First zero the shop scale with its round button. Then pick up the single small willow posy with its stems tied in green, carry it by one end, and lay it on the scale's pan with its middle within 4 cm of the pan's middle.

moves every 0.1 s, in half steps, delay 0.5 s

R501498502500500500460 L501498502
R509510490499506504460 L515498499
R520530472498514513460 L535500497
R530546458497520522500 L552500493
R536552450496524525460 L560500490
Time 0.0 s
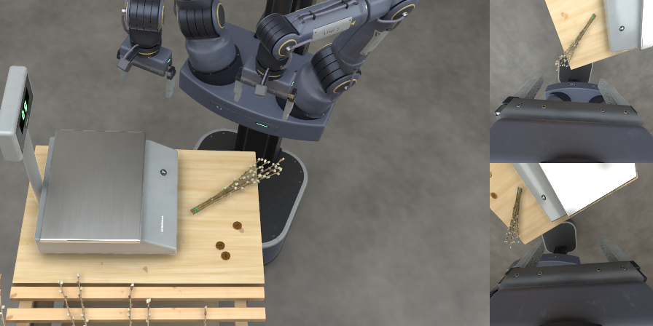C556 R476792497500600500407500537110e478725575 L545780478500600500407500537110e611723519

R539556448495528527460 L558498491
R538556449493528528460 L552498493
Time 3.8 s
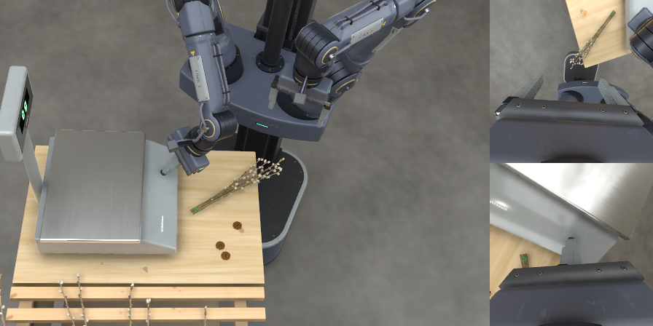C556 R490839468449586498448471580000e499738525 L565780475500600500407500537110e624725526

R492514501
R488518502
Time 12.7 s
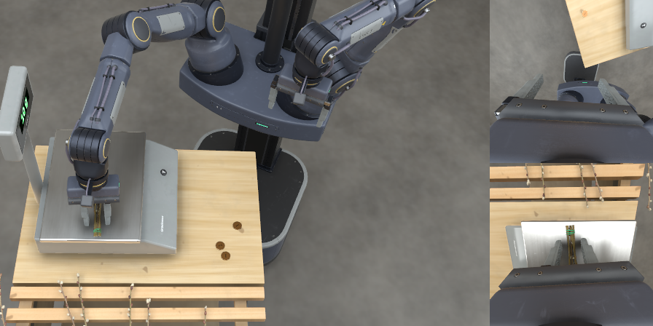C556 R454829422503597474401500487044e463766515 L565780475500600500407500537110e624724526

R506428517
R510422528
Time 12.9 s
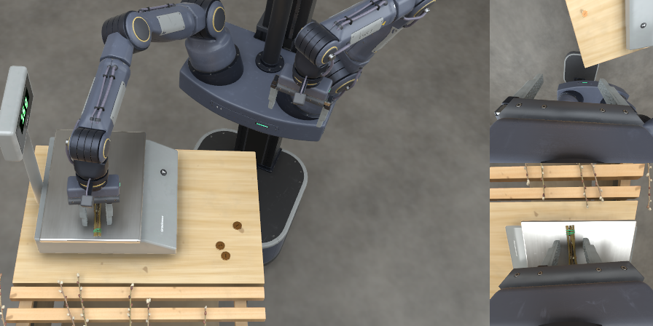C556 R454829422503597474401500487044e463766515 L565780475500600500407500537110e624724526

R515426537
R516438541
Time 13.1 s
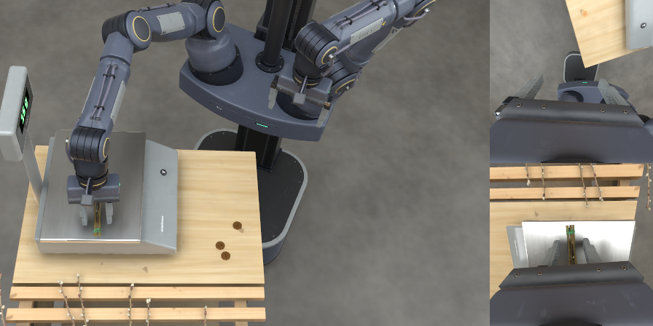C556 R454827422503597474401500487044e464765515 L565780475500600500407500537110e624724526

R516448541
R514460540
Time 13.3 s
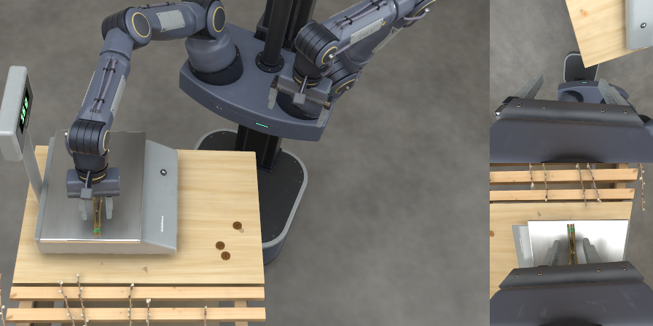C556 R454821423503597474401500487044e463764516 L565780475500600500407500537110e624724526

R512468536
R509480526
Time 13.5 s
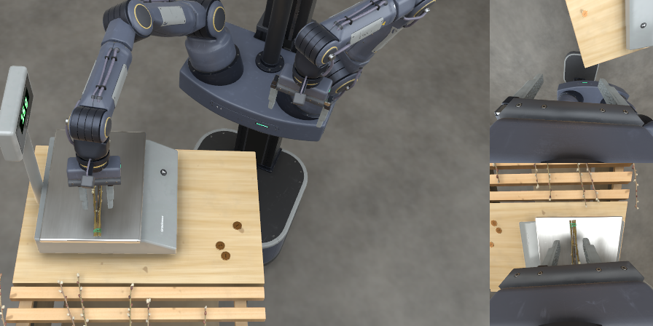C556 R455813426503596474401500487044e464760518 L565780475500600500407500537110e624724526

R505490513
hold
